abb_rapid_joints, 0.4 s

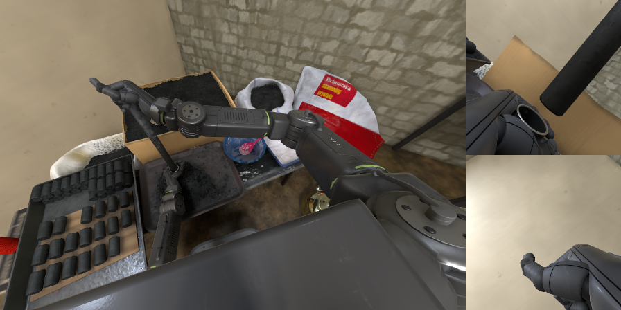R joints 65 19 -75 105 148 19 -10, 482 178 460, -12 99 3, 93 10 35, 0, tips 51 56 84, 18 35 54, 5 32 55, -8 26 53, -16 22 66. L joints -7 0 -10 83 19 12 63, 527 102 74, 72 -68 -11, -69 -72 -6, 0, tips 14 -32 102, 17 -45 104, 3 -42 103, -10 -42 102, -23 -50 92. Torso joints 474. Base. Camera 120 -20 681, 53 -16 -84, -29 -96 0
T_ROB_R: MoveAbsJ [64.7,19.3,-75.3,105.5,148.5,19.1,-10.4], vmax, fine, tool0;
T_ROB_R: g_MoveTo 0.0;
T_ROB_R: Set_thumb [50.7,56.3,84.0];
T_ROB_R: Set_index [17.8,34.8,53.7];
T_ROB_R: Set_middle [4.8,32.3,55.1];
T_ROB_R: Set_ring [-7.8,25.9,53.4];
T_ROB_R: Set_little [-15.6,22.0,65.9];
T_ROB_L: MoveAbsJ [-7.1,-0.3,-10.2,82.8,19.4,11.9,63.0], vmax, fine, tool0;
T_ROB_L: g_MoveTo 0.0;
T_ROB_L: Set_thumb [14.0,-32.2,101.9];
T_ROB_L: Set_index [17.2,-44.9,104.1];
T_ROB_L: Set_middle [3.4,-41.8,102.7];
T_ROB_L: Set_ring [-10.4,-42.4,102.4];
T_ROB_L: Set_little [-23.1,-49.8,91.9];
Set_torso [474.1];
Set_base [0.0,0.0,0.0];

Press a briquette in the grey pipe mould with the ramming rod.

T_ROB_R: MoveAbsJ [65.0,19.3,-75.5,105.5,148.7,19.2,-10.4], vmax, fine, tool0;
T_ROB_R: Set_thumb [50.2,56.2,84.4];
T_ROB_R: Set_index [17.4,34.5,54.1];
T_ROB_R: Set_middle [5.5,35.0,52.4];
T_ROB_R: Set_ring [-7.3,26.7,53.2];
T_ROB_R: Set_little [-14.7,22.0,66.1];
T_ROB_L: MoveAbsJ [-7.0,-0.2,-10.3,82.7,19.5,12.1,63.1], vmax, fine, tool0;
T_ROB_L: Set_thumb [15.0,-46.2,96.9];
T_ROB_L: Set_index [16.8,-36.4,101.1];
T_ROB_L: Set_ring [-10.4,-41.4,102.4];
T_ROB_L: Set_little [-23.0,-48.3,91.7];
Set_base [-0.1,0.0,0.0];
